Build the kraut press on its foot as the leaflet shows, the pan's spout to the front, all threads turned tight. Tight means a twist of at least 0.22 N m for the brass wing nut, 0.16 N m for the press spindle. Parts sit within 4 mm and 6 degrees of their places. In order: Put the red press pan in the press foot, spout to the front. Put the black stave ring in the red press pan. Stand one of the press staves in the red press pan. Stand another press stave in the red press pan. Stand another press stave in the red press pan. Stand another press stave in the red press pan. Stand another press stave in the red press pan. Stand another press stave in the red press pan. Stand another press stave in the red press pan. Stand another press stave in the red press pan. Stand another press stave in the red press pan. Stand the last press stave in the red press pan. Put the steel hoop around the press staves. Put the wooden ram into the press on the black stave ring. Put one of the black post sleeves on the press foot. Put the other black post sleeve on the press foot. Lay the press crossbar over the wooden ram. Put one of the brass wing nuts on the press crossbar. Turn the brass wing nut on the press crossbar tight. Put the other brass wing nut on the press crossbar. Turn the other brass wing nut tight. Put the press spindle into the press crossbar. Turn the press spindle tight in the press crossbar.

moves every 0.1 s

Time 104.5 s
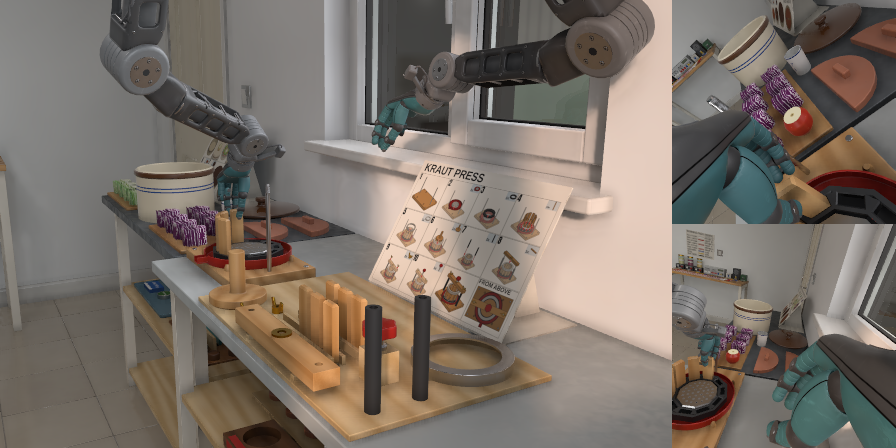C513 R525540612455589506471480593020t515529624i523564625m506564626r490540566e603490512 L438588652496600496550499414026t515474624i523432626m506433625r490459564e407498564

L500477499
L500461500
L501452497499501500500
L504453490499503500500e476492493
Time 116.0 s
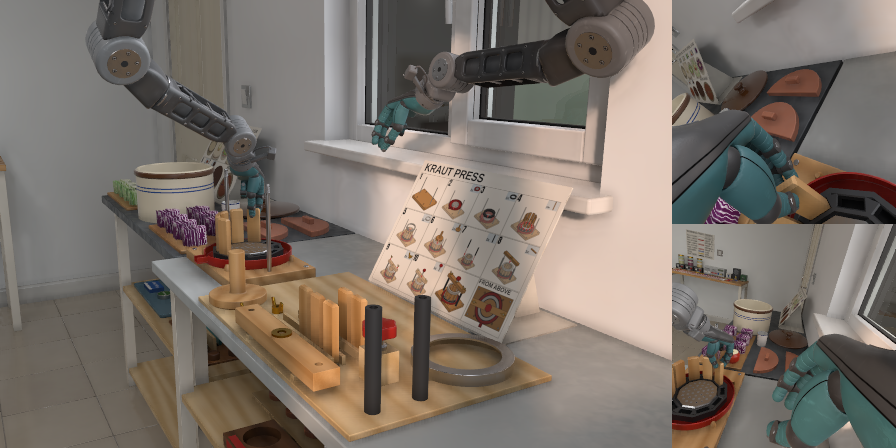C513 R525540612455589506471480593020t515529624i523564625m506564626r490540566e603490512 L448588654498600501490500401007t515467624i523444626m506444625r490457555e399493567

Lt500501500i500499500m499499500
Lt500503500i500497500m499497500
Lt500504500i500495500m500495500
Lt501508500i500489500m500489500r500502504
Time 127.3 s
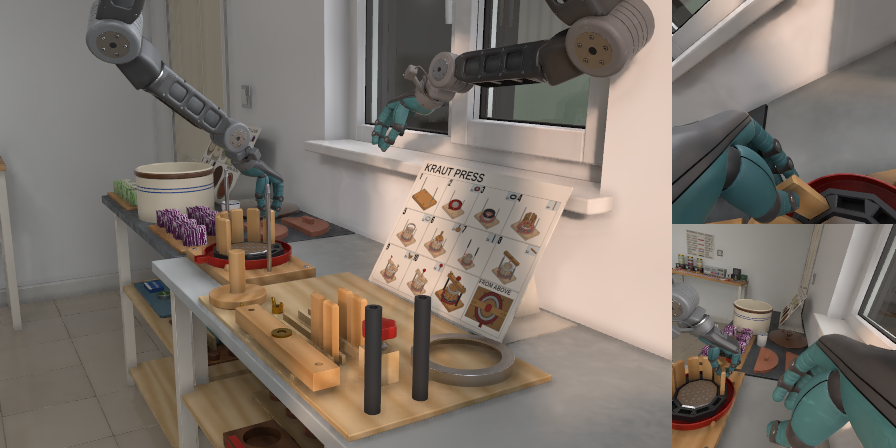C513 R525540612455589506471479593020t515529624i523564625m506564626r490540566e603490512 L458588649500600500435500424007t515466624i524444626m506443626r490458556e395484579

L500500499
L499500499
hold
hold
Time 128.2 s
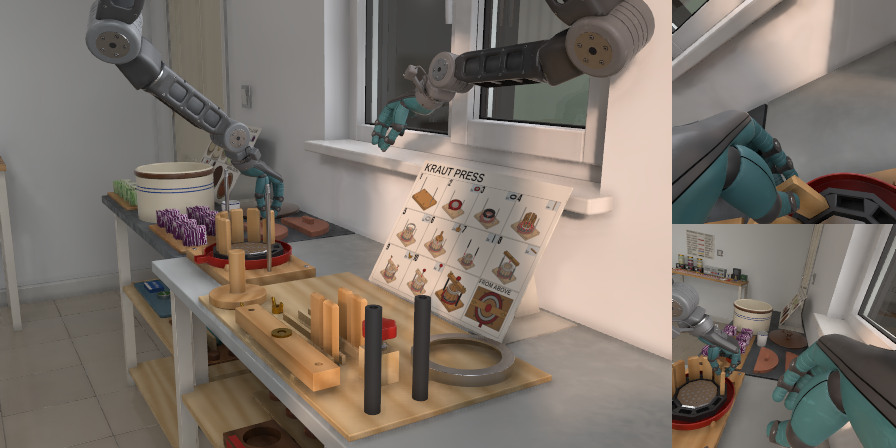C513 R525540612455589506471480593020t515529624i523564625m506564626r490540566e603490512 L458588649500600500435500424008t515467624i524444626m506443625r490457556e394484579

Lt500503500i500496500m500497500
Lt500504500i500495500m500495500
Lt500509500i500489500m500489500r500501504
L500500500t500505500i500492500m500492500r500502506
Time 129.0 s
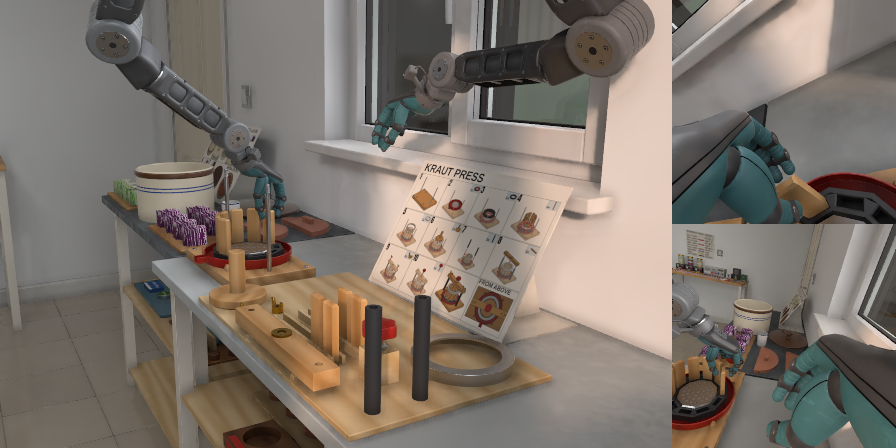C513 R525540612455589506471480593020t515529624i523564625m506564626r490540566e603490512 L458588649500600500435500424027t515474624i524432626m506432625r490460565e394484579

L500492500
L501485498t500501500i500499500m500499500
L507480490500501500500
L514479480
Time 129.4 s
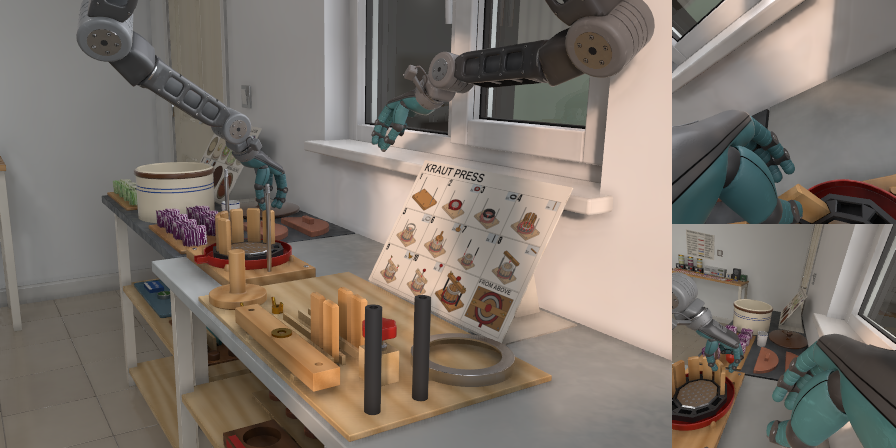C513 R525540612455589506471480593020t515529624i523564625m506564626r490540566e603490512 L460581646500600500435500424028t515475625i524432626m506432625r490460566e391483578

L523485469500502499500
L528493460499504500500
L530497454499504500500
L529497453500504500500
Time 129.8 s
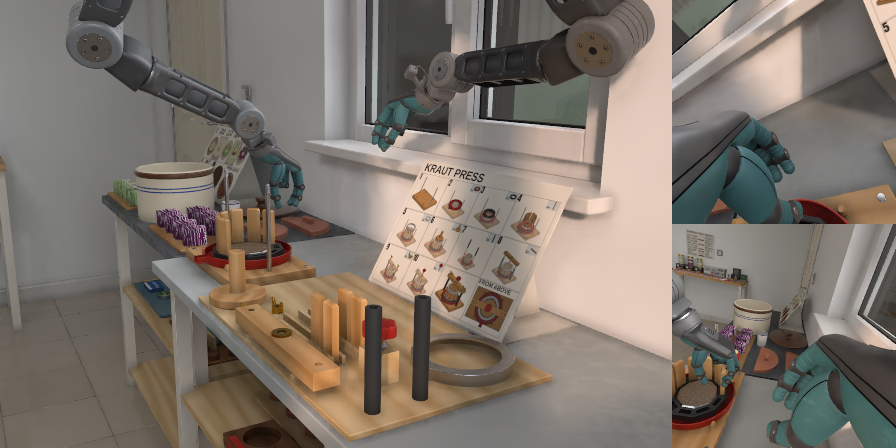C513 R525540612455589506471480593020t515529624i523564625m506564626r490540566e603490512 L472578630500600499431500427028t515475625i524431626m506431625r490460566e388486570

L525499451500504500500
L523500450500504500500
L520500448500504500500
L518501447500504500500
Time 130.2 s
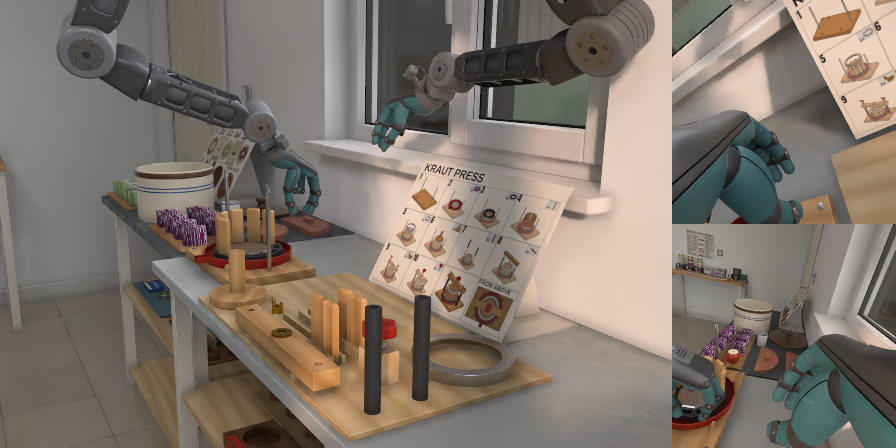C513 R525540612455589506471480593020t515529624i523564625m506564626r490540566e603490512 L481577608500600500427500432028t515475625i524431626m506431625r490460566e388491559

L516503447500504500500e499507475
L516503447500504500500e500506475
L515502446500504500500e501506473
L515502446500504500500
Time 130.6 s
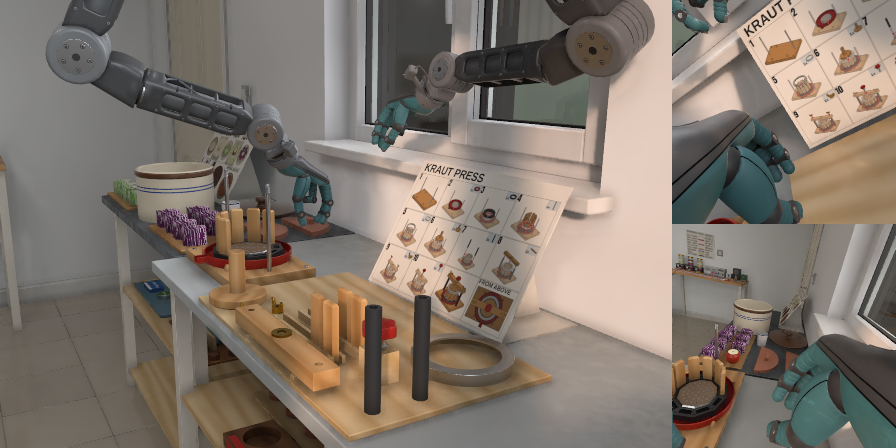C513 R525540612455589506471480593020t515529624i523564625m506564626r490540566e603489512 L488578586500600500423500436028t515475625i524431626m506431625r490460566e389494547

L513503446500504500500
L513503446500504500500
L513503445499504500500
L513502446500504500500
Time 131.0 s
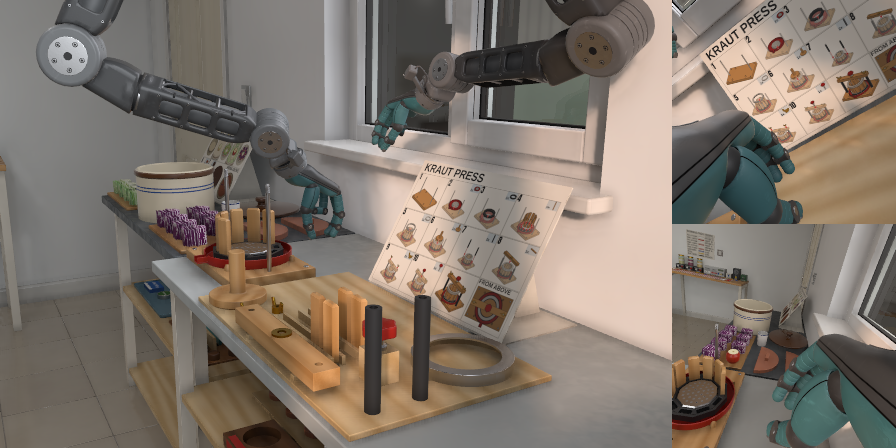C513 R525540612455589506471480593020t515529624i523564625m506564626r490540566e603490512 L494579563500600500420500440028t515475625i524431626m506431625r490460566e391496535

L512502446500504500500e506501473
L512502446500504500500
L512502446500504500500
L511502445500504500500
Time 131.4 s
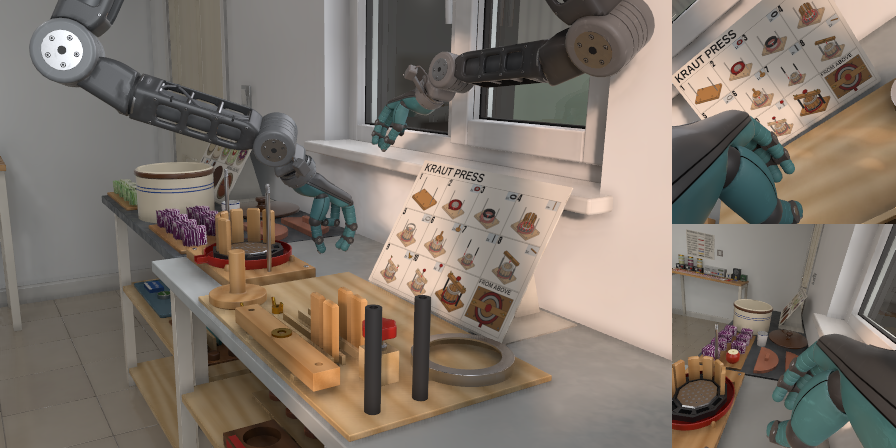C513 R525540612455589506471480593020t515529624i523564625m506564626r490540566e603489512 L499579540500600500417500445028t515475625i524431626m506431625r490460566e394496522

L510503445500504500500
L511502447500504500500e509498474
L510502450500504500500e509498478
L508503458500503500500
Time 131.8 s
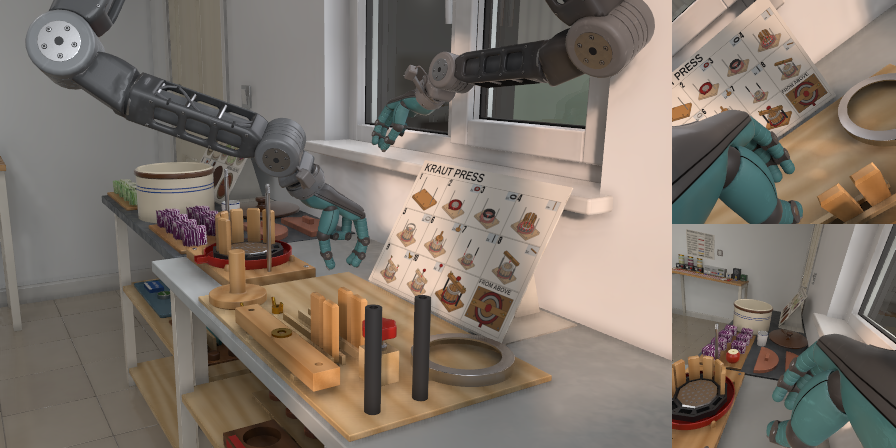C513 R525540612455589506471480593020t515529624i523564625m506564626r490540566e603490512 L503580519500600500414500450028t515475625i524431626m506431625r490460566e398495511

L505507472
L503511486
L501508496
hold
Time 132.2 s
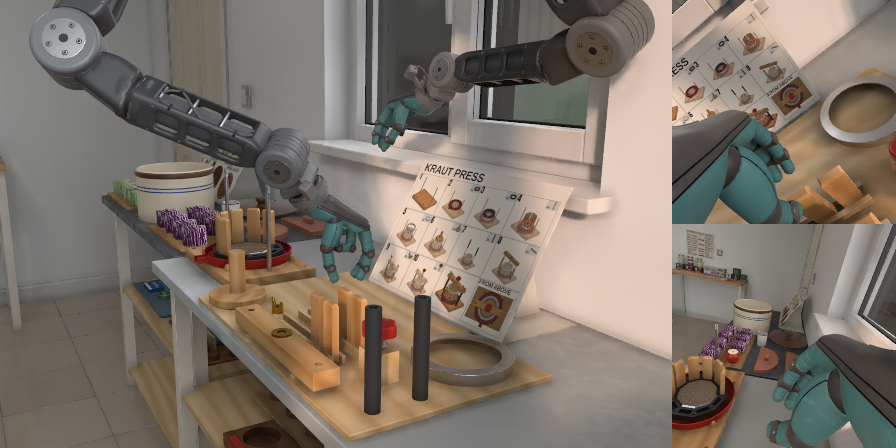C513 R525540612455589506471480593020t515529624i523564625m506564626r490540566e603490512 L505583513500600500413500450028t515475625i524431626m506431625r490460566e402495507

hold
L500500501
L500500501500501500500
hold
L500502500
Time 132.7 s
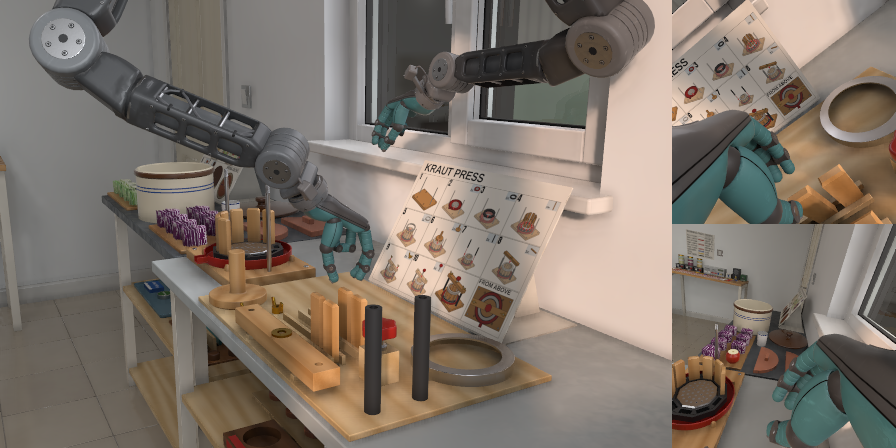C513 R525540612455589506471480593020t515529624i523564625m506564626r490540566e603490512 L504583513500600500413500451028t515475625i524431626m506431625r490460566e401495507

L499506500
L499511501
L499517501500501500500
L500518501t500494500i500506500m500505500
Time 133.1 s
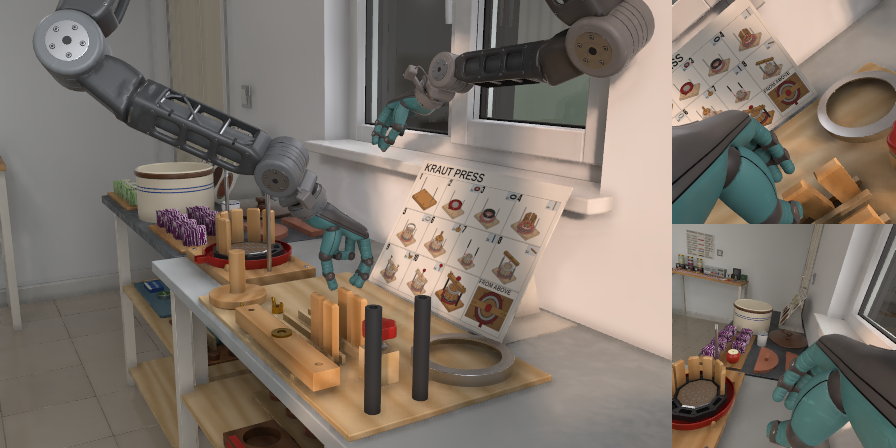C513 R525540612455589506471480593020t515529624i523564625m506564626r490540566e603490512 L504588513500600500413500451028t515475625i524431626m506431625r490460566e403496508

L500515500
L500509500t500494500i500506500m500505500
Lt500495500i500506500m500505500
Lt500495500i500506500m500505500
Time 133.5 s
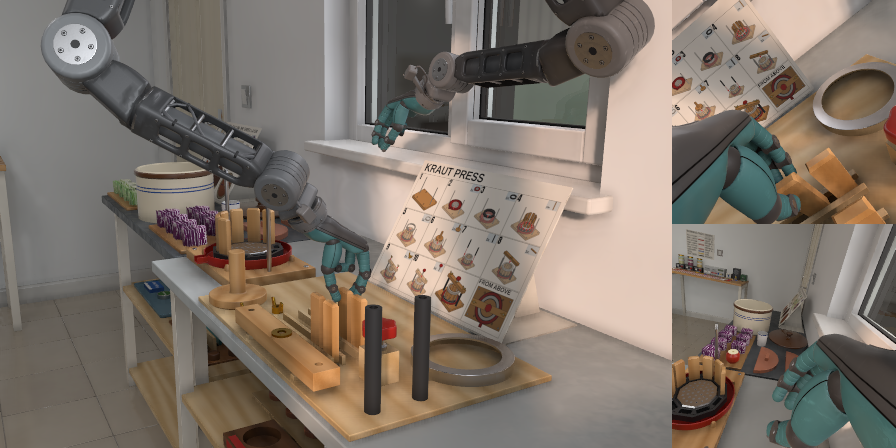C513 R525540612455589506471480593020t515529624i523564625m506564626r490540566e603490512 L504592514500600500412500452014t515468625i524439626m506438626r490460566e405497508

L500500499t500495500i500507500m500505500
Lt500497500m500505500
Li500503499m500501499
Lt501491497i499505498m500502498r500500499
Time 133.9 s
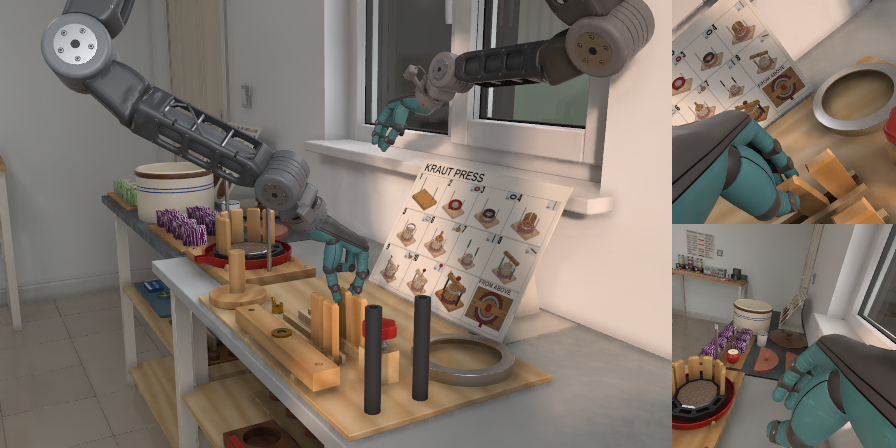C513 R525540612455589506471480593020t515529624i523564625m506564626r490540566e603490512 L504592513500600500412500452009t515467625i524443626m506442625r490460566e405497508

Lt502486495i498507497m500504497r500500497
L500500500t502483494i498509497m500506497
Lr500500497
Lt502485495r500500497
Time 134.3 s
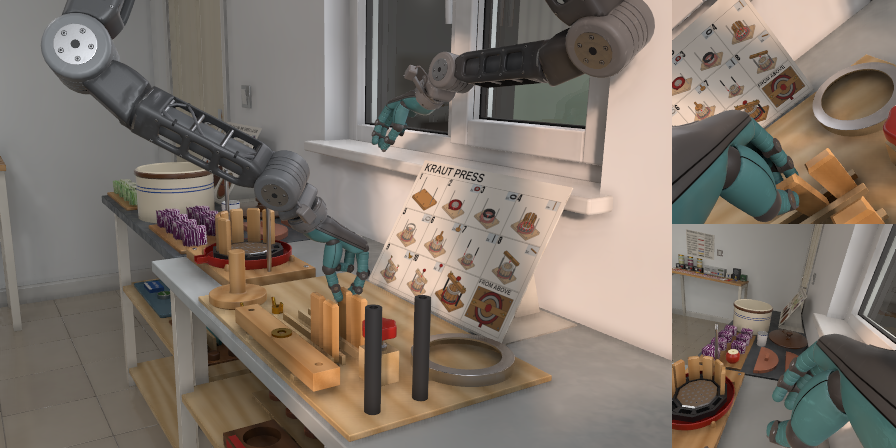C513 R525540612455589506471480593020t515529624i523564625m506564626r490540566e603490512 L504592513500600500412500452007t515465624i524443626m506442625r490460562e405497508

L500496500
L500488500r500500497
L500475500
L499461500r500499497e482493501
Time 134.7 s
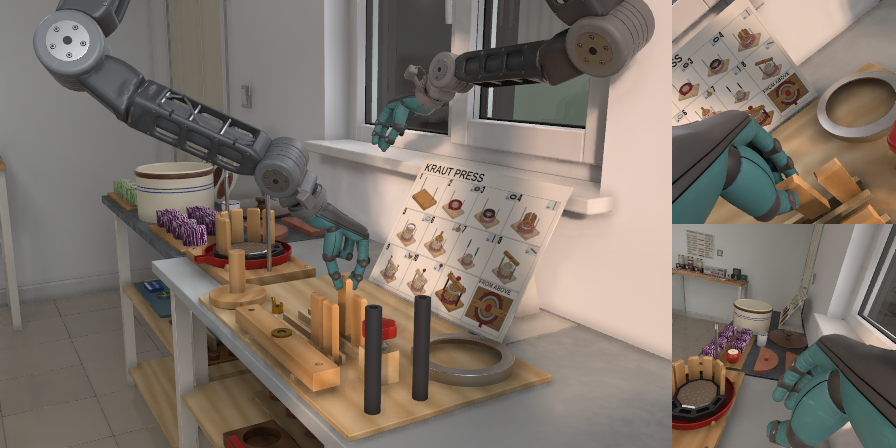C513 R525540612455589506471480593020t515529624i523564625m506564626r490540566e603490512 L504585513500600500412500452007t515465624i524443626m506442625r490460559e403496507

L499453502e480492502
L498452506
L495461515500501500500r500499499
L490475530500502500500
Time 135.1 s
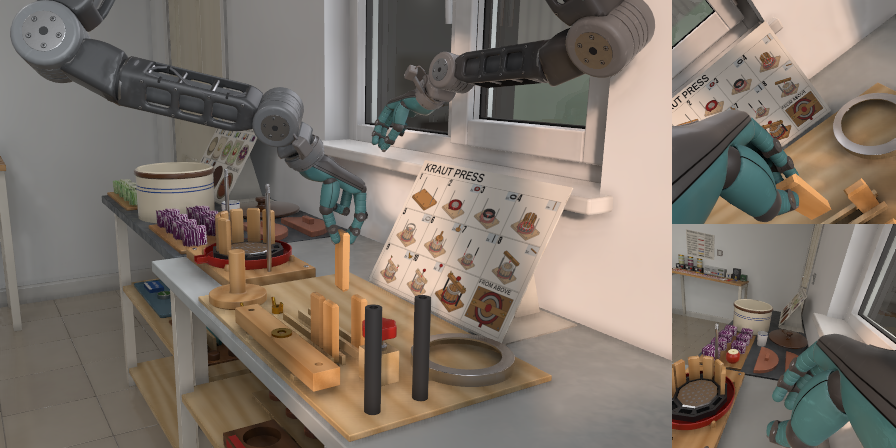C513 R525540612455589506471480593020t515529624i523564625m506564626r490540566e603490512 L502567518500600500412500453007t515465624i524443626m506442625r490458557e394492509

L487487543500503500500
L485493550500503500500i498509496r500499499
L484496552500503500500e483498542
L483497554500503500500e483496544
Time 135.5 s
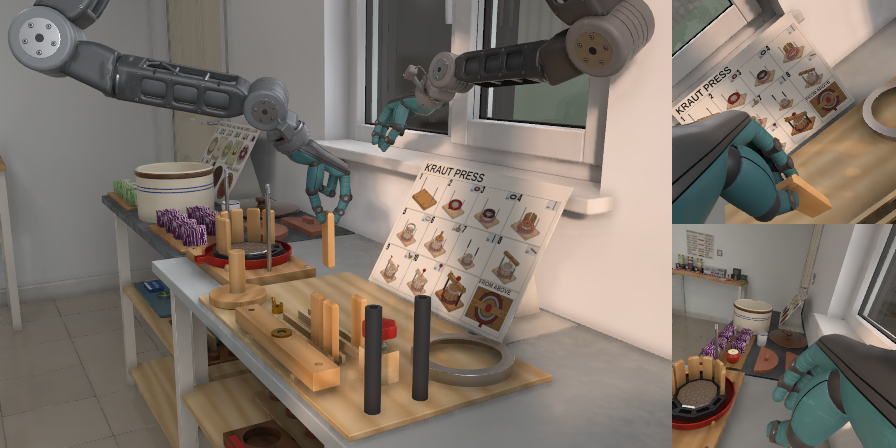C513 R525540612455589506471479593020t515529624i523564625m506564626r490540566e603490512 L496564538500600500410500457007t515465624i524443626m506442625r490457556e387492523

L483497554500503500500e484494543
L483497552500503500500
L484497552500504500500
L484497553500504500500
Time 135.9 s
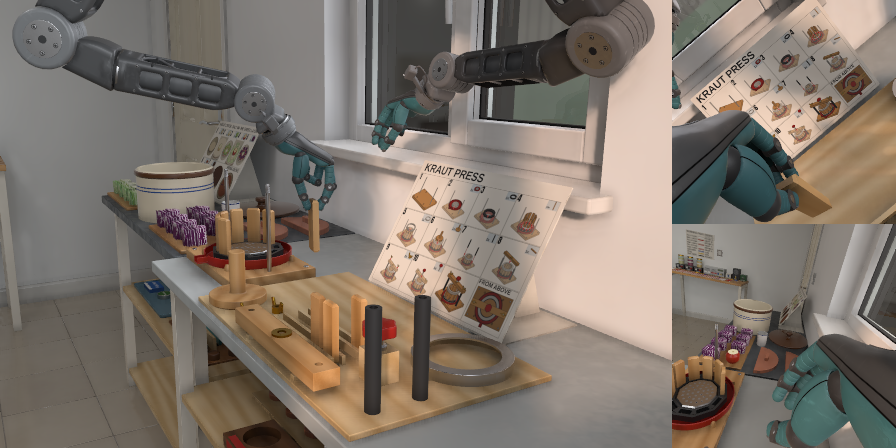C513 R525540612455589506471479593020t515529624i523564625m506564626r490540566e603490512 L489563560500600500408500462007t515465624i524443626m506442625r490457556e380489540

L484497553500503500500
L483497553500503500500
L483497553500503500500
L483497553500503500500
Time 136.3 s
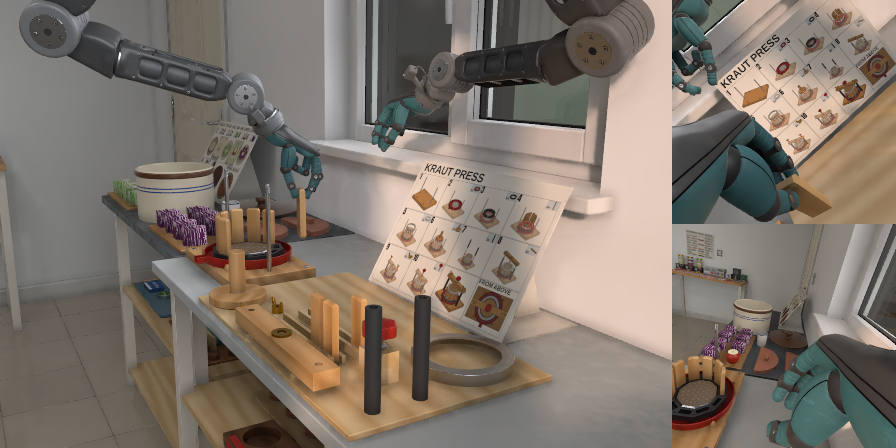C513 R525540612455589506471479593020t515529624i523564625m506564626r490540566e603490512 L481562583500600500406500466007t515465624i524443626m506442625r490457556e376482556

L483497552500503500500
L483497552500504500500
L483497552500504500500
L484497553500503500500
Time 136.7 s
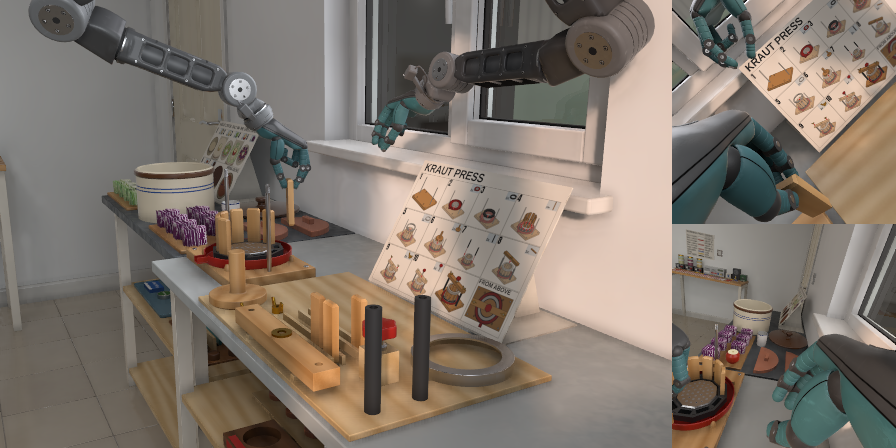C513 R525540612455589506471479593020t515529624i523564625m506564626r490540566e603490512 L474561605500600500404500471007t515465624i524443626m506442625r490457556e375474569

L484497552500503500500
L484498552500503500500
L483498552500503500500
L484499551499504500500
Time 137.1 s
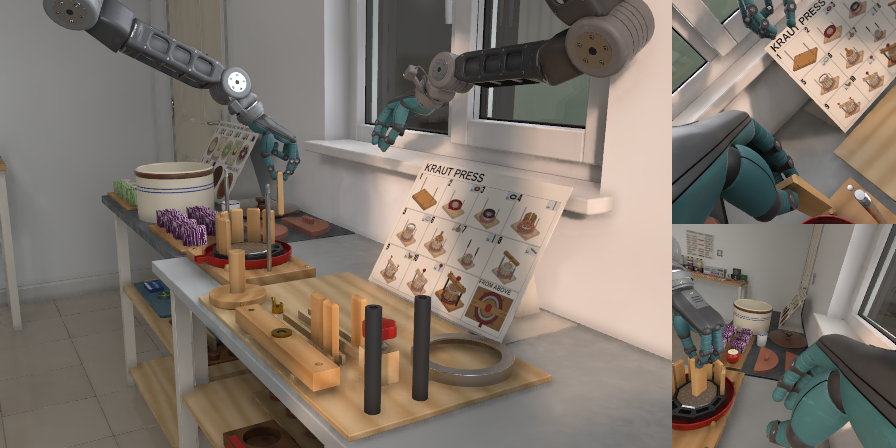C513 R525540612455589506471479593020t515529624i523564625m506564626r490540566e603490512 L467560627500600500403500475007t515465624i524443626m506442625r490457556e377468579

L486506545
L490517534500502499500e517507512
L493530521
L497541510501501500500t503484495m500505498
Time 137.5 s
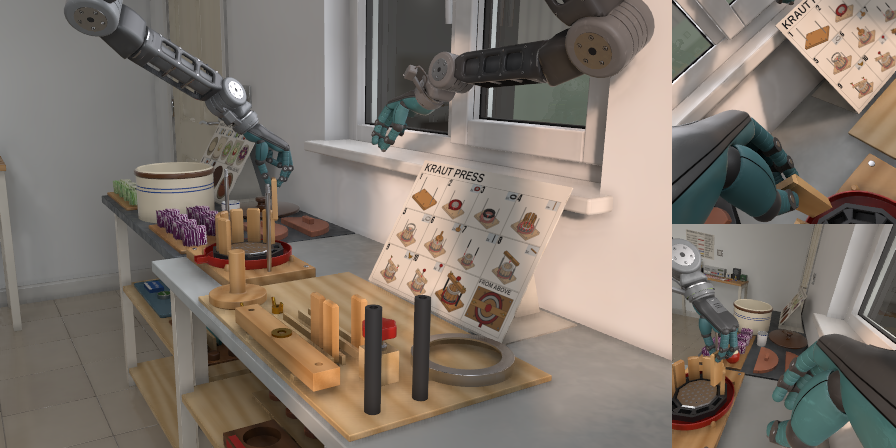C513 R525540612455589506471479593020t515529624i523564625m506564626r490540566e603490512 L462569640501600500402501478007t515465624i524443626m506442625r490457556e384471585

L500542501
L500532498
L499518500
L500508500
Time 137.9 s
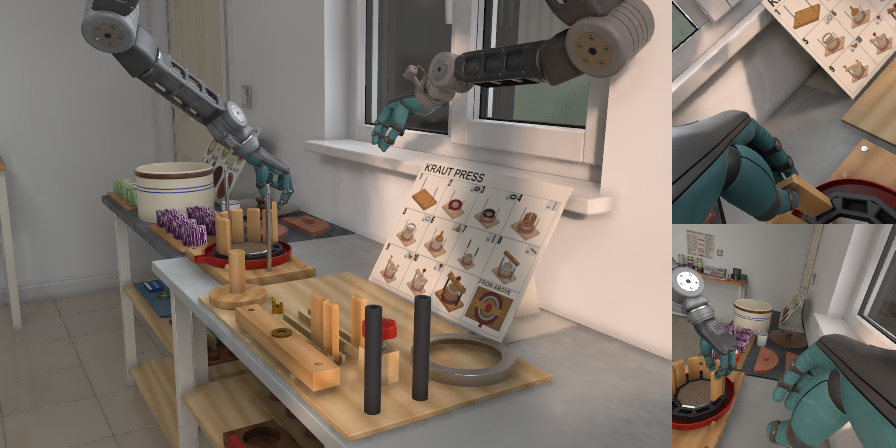C513 R525540612455589506471480593020t515529624i523564625m506564626r490540566e603490512 L463581640501600500402501478007t515464624i524443626m507442625r490457556e392479583

hold
hold
hold
L500500500500499501500
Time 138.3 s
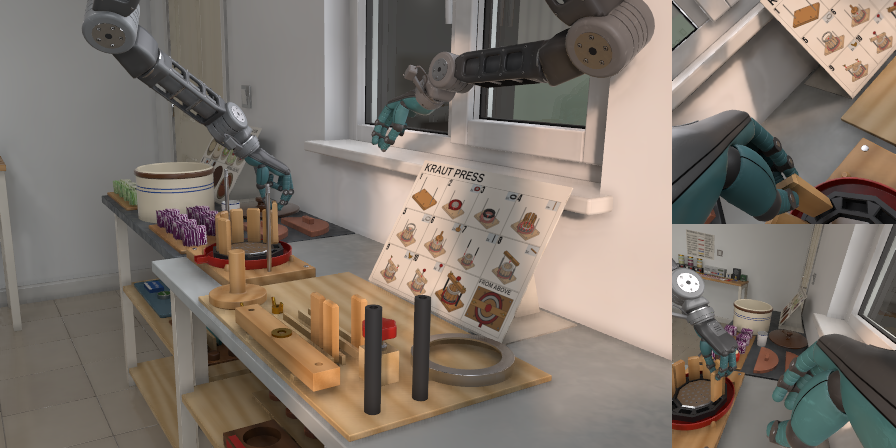C513 R525540612455589506471480593020t515529624i523564625m506564626r490540566e603490512 L463581640501600501402501478007t515464624i524443626m507442625r490457556e392479583

L500501500500497501500
L501502501501495501500
L501503501501495501500
L502503500501496500500
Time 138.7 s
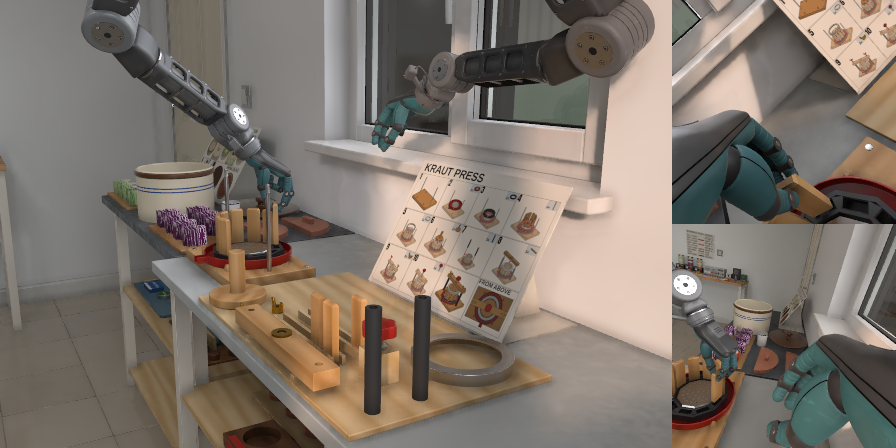C513 R525540612455589506471480593020t515529624i523564625m506564626r490540566e603490512 L463582640499600501404499472007t515464624i524443626m507442625r490457556e392479584

L501504500t504485495m499506498
L500506499
L500506500
L500506500
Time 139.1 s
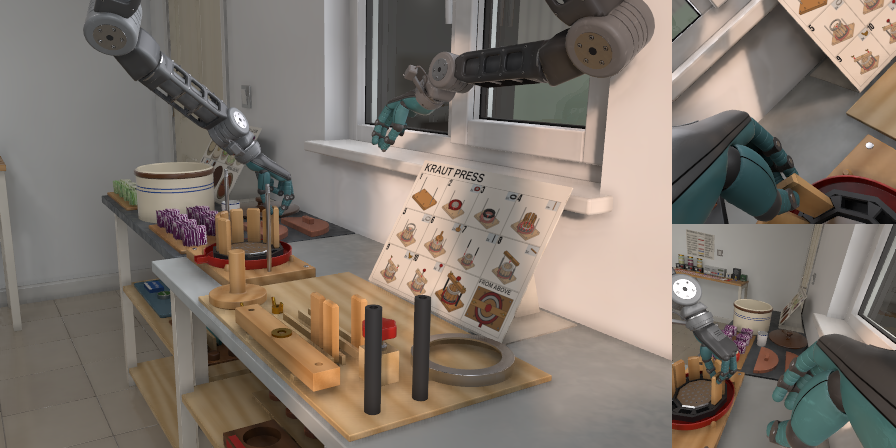C513 R525540612455589506471480593020t515529624i523564625m506564626r490540566e603490512 L463584640499600502404500471007t515465625i524443626m506442625r490457556e393480583

L500505500
L500505500
L500506500
L500506500
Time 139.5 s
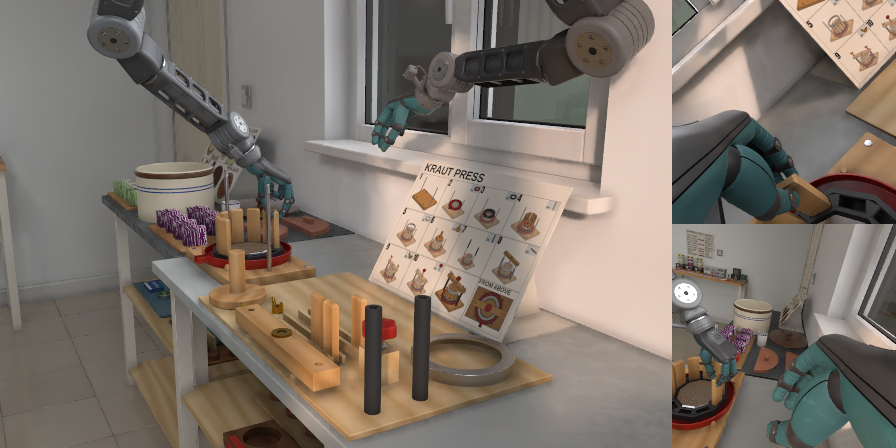C513 R525540612455589506471480593020t515529624i523564625m506564626r490540566e603490512 L463587640499600502404500471007t515465625i524443626m506442625r490457556e394481583

L500505500
L500505500
L500504500
L500503500
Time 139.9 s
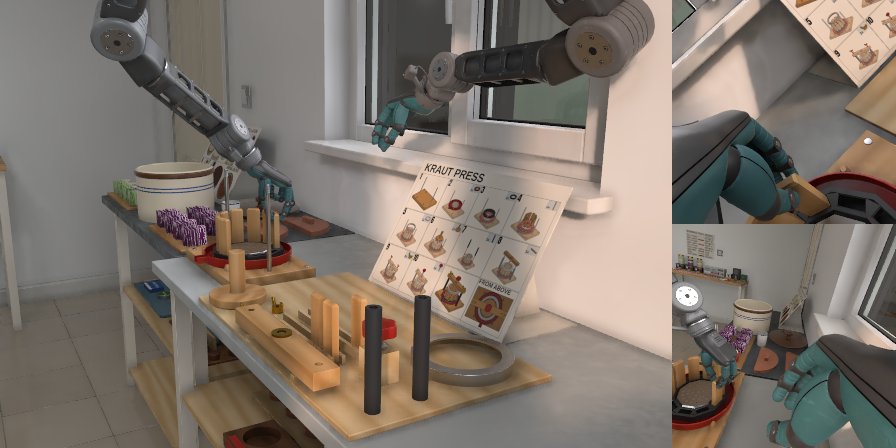C513 R525540612455589506471480593020t515529624i523564625m506564626r490540566e603490512 L463588640499600502404500471007t515465625i524443626m506442625r490457556e396482582

L499503499500500501500
L500500499500500500500
L499500500500500500500
L499500500
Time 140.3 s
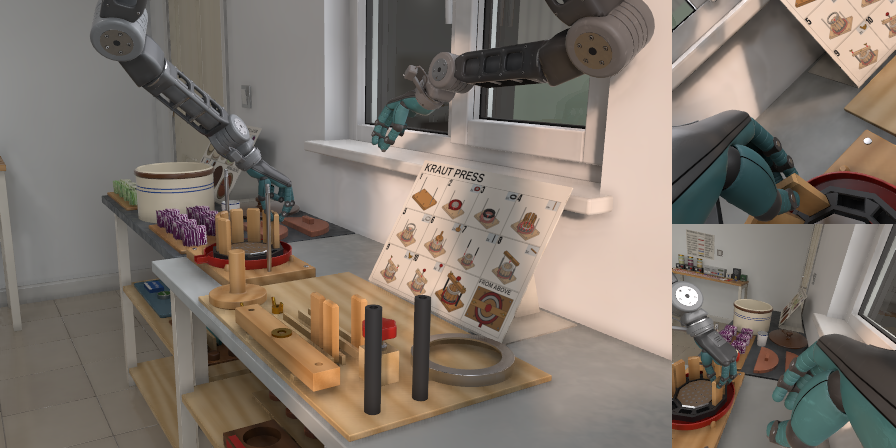C513 R525540612455589506471480593020t515529624i523564625m506564626r490540566e603490512 L463588640499600502404500471007t516465625i524443626m506442625r490457556e396482582

L500500500
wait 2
Lt502490497i499506499m500504499
Lt500498500i500501500m500501500
Lt500502500i500499500m500499500
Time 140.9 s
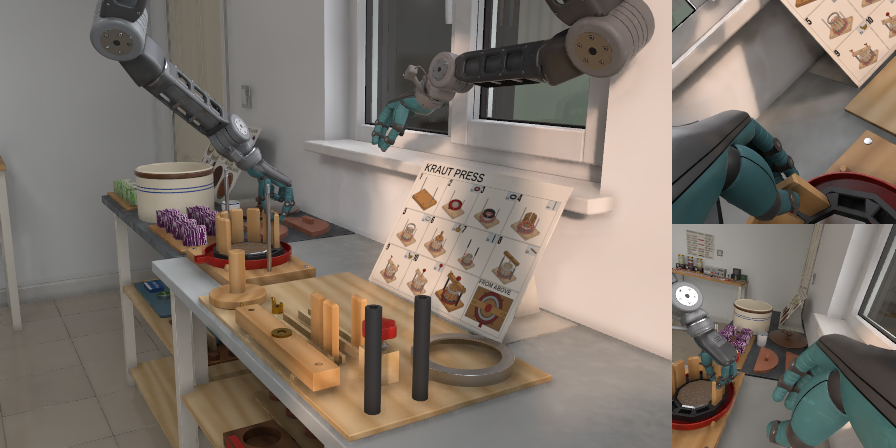C513 R525540612455589506471480593020t515529624i523564625m506564626r490540566e603490512 L463588640499600502404500471009t515466625i525442626m506441626r490457556e396482582

Lt500503500i500496500m500496500
Lt500506499i500492499m500493499r500500501
Lt500508499i499490499m500492499r500501505
L500500500t500506500i499494500m500495500
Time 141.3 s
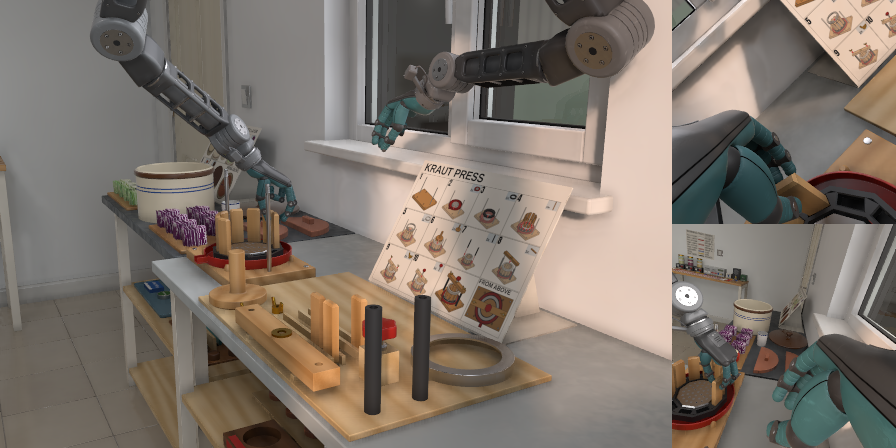C513 R525540612455589506471480593020t515529624i523564625m506564626r490540566e603490512 L463588640499600502404500471024t515473624i524433625m506434625r490458559e396482582

Lt500503500r500501505
L500497500r500501505
L500490499t500499500r500501505
L502482496t500501500i500499500m500499500r500501503
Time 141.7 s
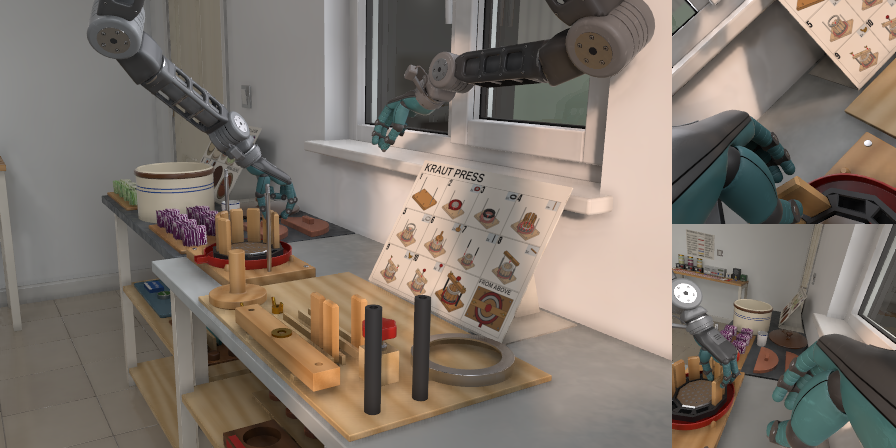C513 R525540612455589506471480593020t515529624i523564625m506564626r490540566e603490512 L463585640499600502404500471026t515474624i524433626m506432625r490459565e394481583

L508476487
L516474475500499500500
L522480462500498500500
L526486454499497500500
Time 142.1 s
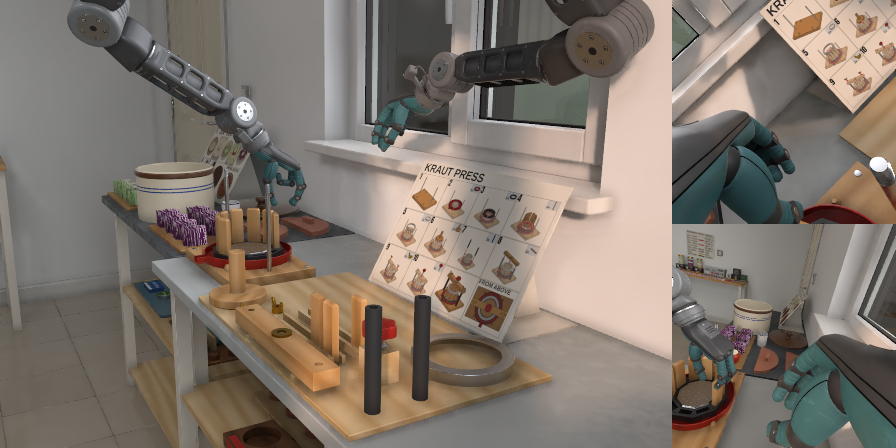C513 R525540612455589506471479593020t515529624i523564625m506564626r490540566e603490512 L470576628499600502405500470028t515475624i524432626m506432625r490460566e387476582

L525490449499497500500
L522491448500497500500r500500501
L517495447500497500500
L515499446500497500500
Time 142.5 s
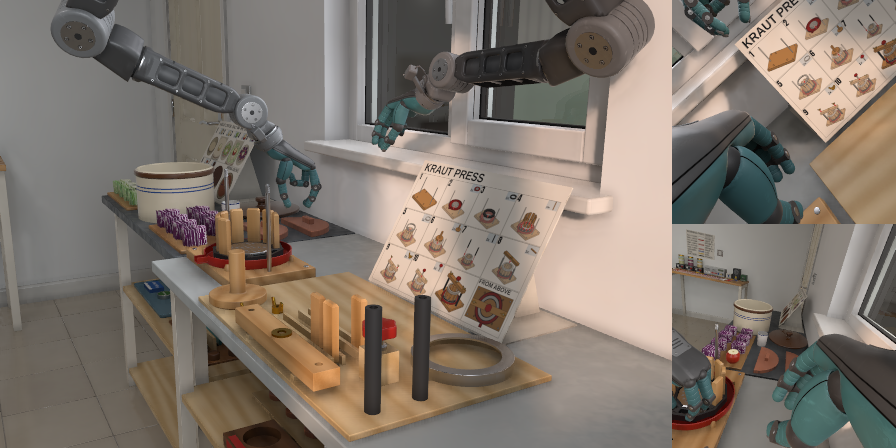C513 R525540612455589506471480593020t515529624i523564625m506564626r490540566e603490512 L479573606499600501406499466028t515475624i524432626m506432625r490460566e383481571

L512503445500497500500
L511505444
L510506444500498500500
L509505445500497499500
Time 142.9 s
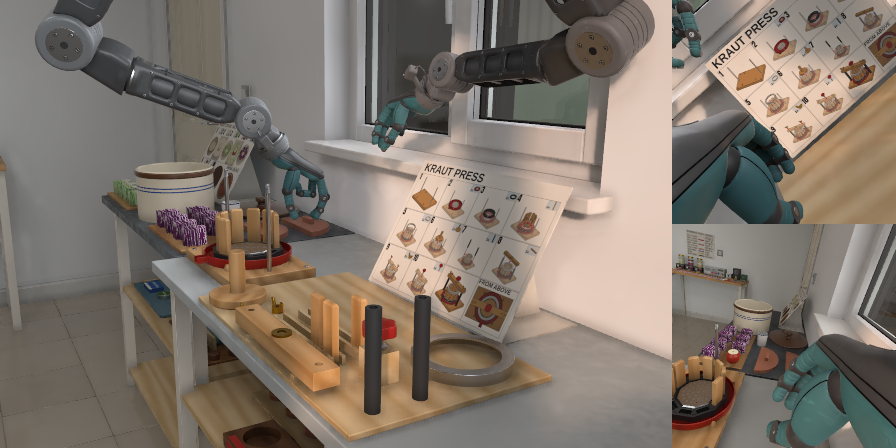C513 R525540612455589506471480593020t515529624i523564625m506564626r490540566e603490512 L484574582499600501407499462028t515475624i524432626m506432625r490460566e382488555

L508506443500497500500
L508506443500498500500
L508506444500498500500
L506505444500497500500
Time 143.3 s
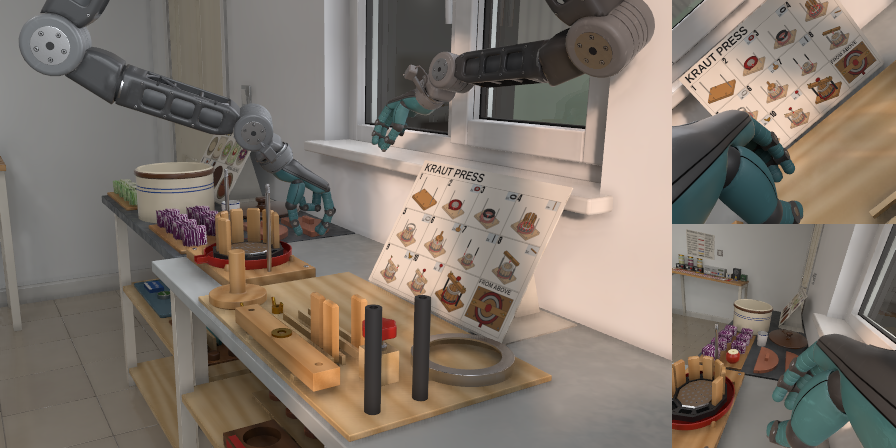C513 R525540612455589506471480593020t515529624i523564625m506564626r490540566e603490512 L488576559499600501409500459028t515475624i524432626m506432625r490460566e384492536

L506505443500497500500
L506506442500498500500
L506506443500498500500
L505506443500497500500e510493457
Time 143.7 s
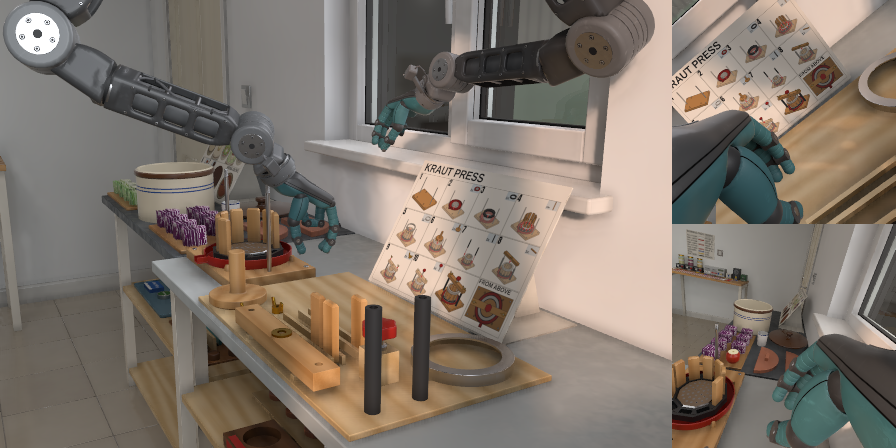C513 R525540612455589506471480593020t515529624i523564625m506564626r490540566e603490512 L490578535499600501411500455028t515475624i524432626m506432625r490460566e387491516

L505505443499497500500e511490457
L505505444500498499500e512488457
L504505448500498500500
L503506457500498500500
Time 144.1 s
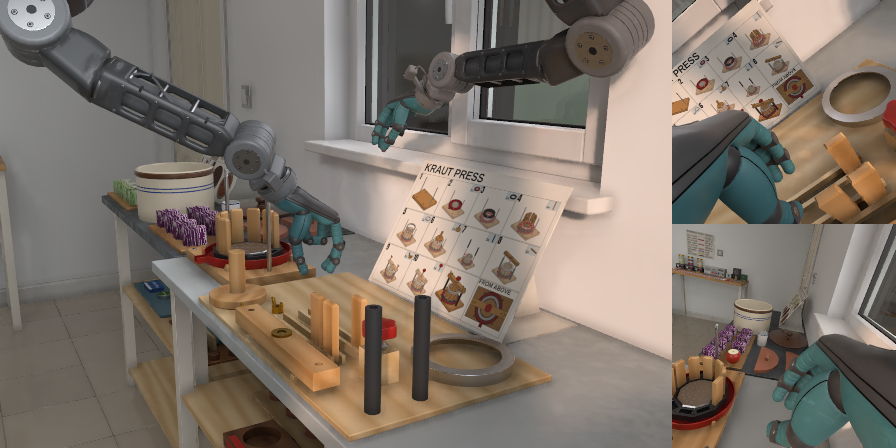C513 R525540612455589506471480593020t515529624i523564625m506564626r490540566e603490512 L492581512499600500412500452028t515475624i524432626m506432625r490460566e393486499

L502509474
L500511487
L500508497
hold
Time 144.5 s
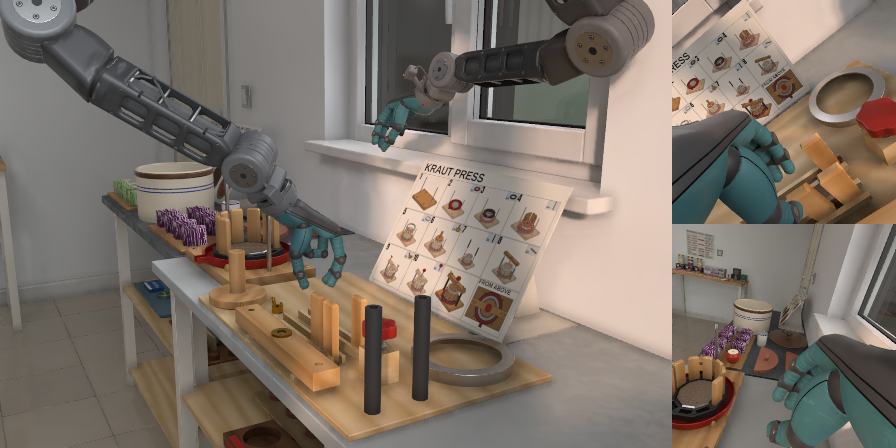C513 R525540612455589506471480593020t515529624i523564625m506564626r490540566e603490512 L493584507500600500413500451028t515475624i524432626m506432625r490460566e396485493

hold
hold
L500507501500499500500
L500515502t500495500i500507500m500505500
L501519502
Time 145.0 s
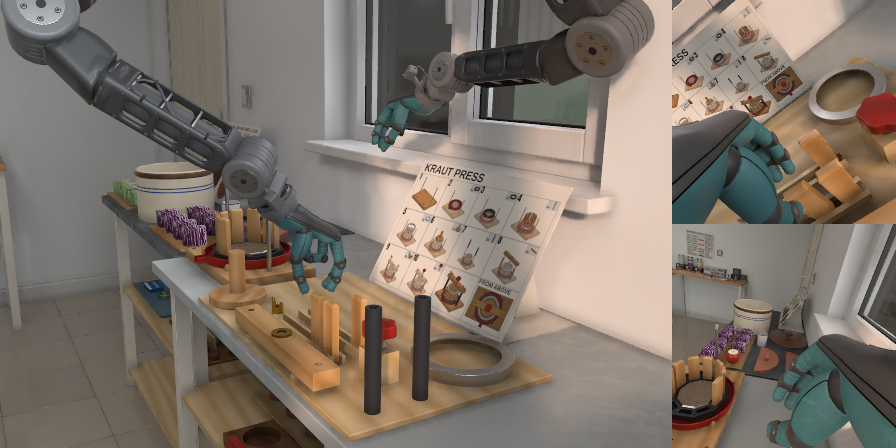C513 R525540612455589506471480593020t515529624i523564625m506564626r490540566e603490512 L493587507500600500413500450026t515474624i524433626m506433625r490460566e398486493

L500518501i500507499m500505500
L500511500t500496500i500507499m500505500
L500504500i500506500m500505500
Lt500496500m500505500
